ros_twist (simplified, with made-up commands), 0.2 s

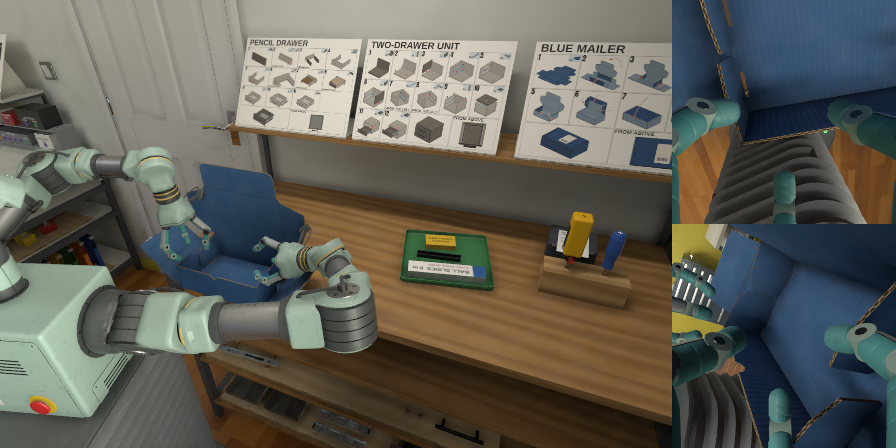R 386 -325 102, 40 83 -38, -15 -35 -92, 60, tips 0 -38 147, 35 21 147, -32 14 146. L 394 -123 136, 2 -11 -99, 8 -99 11, 69, tips 0 43 146, 37 -22 147, -36 -20 146. Base. Camera -418 -634 738, 84 12 -53, 11 -99 -4

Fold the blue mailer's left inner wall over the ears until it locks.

right_twist: {linear: {x: 0.000, y: 0.000, z: 0.000}, angular: {x: 0.00, y: 0.00, z: 0.00}}
right_gripper: {position: 0.083}
right_thumb: {thumb_x: 0.000, thumb_y: 0.000, thumb_z: 0.000}
right_index: {index_x: -0.005, index_y: -0.004, index_z: 0.000}
right_middle: {middle_x: -0.003, middle_y: 0.005, middle_z: 0.001}
left_twist: {linear: {x: 0.075, y: 0.160, z: 0.044}, angular: {x: -0.21, y: -0.29, z: -0.34}}
left_gripper: {position: 0.070}
left_thumb: {thumb_x: 0.000, thumb_y: 0.000, thumb_z: 0.000}
left_index: {index_x: 0.000, index_y: 0.000, index_z: 0.000}
left_middle: {middle_x: 0.000, middle_y: 0.000, middle_z: 0.000}
cmd_vel: {linear: {x: 0.000, y: 0.000}, angular: {z: 0.00}}
